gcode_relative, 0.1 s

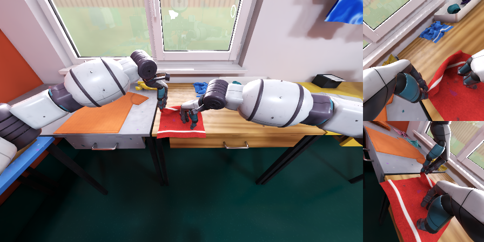R 738 -38 781, 1 2 -100, 82 57 2, 38, tips 21 29 153, 30 87 155, 5 87 155. L 833 111 830, -17 4 -98, -96 23 17, 0, tips 21 -49 154, 30 -67 155, 5 -61 155. Base. Head 0 42. Camera 265 0 1221, 74 0 -67, 0 -100 0

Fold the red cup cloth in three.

T1 G91 G1 X0.0 Y0.0 Z0.0 A0.0 B0.0 C0.0 S38.3
T2 G91 G1 X-5.3 Y0.1 Z-5.6 A0.4 B1.0 C0.0 S0.0
